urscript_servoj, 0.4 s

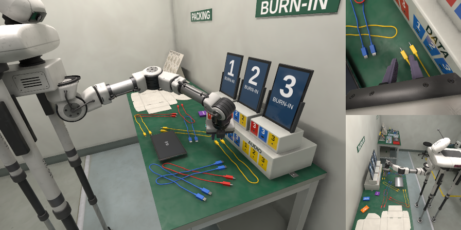R joints -15 97 104 82 -79 -100 -136, 813 -136 54, 16 48 -86, 94 -33 -1, 28. Torso joints 601. Base. Camera 456 -784 546, 22 87 -45, 95 -29 -10
servoj([-0.2671, 1.6976, 1.8092, 1.4262, -1.3738, -1.7422, -2.3675])
rq_move(191)
set_torso([0.601])
set_base([0.000, 0.000, 0.0000])

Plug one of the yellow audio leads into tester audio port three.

servoj([-0.2638, 1.7024, 1.8246, 1.4175, -1.3795, -1.7263, -2.3649])
set_torso([0.599])
